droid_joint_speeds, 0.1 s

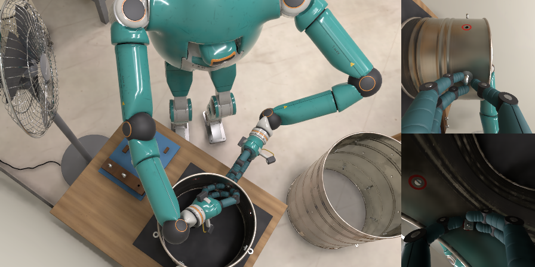R joints 84 21 -21 35 98 -105 127, 554 -8 129, -47 75 -47, -40 -65 -64, 13, tips 0 -17 131, 12 5 126, -12 20 131. L joints 80 56 -94 118 -54 -51 -60, 521 2 140, 74 -67 0, -3 -3 100, 6, tips 0 13 145, 12 -16 147, -12 -5 143. Torso joints 421. Base. Camera 782 -178 1253, -35 9 -93, 15 99 4

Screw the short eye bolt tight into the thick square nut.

[-0.02, 0.18, 0.02, 0.41, -0.07, 0.07, 0.16, 0.80, 0.000, 0.010, -0.002, 0.000, 0.000, 0.000, 0.000, -0.023, 0.003, -0.04, 0.06, -0.01, 0.06, -0.05, -0.01, 0.01, 0.81, 0.000, 0.000, 0.000, 0.000, 0.000, 0.000, 0.000, -0.020, -0.003, 0.000, 0.000, 0.000, 0.00]
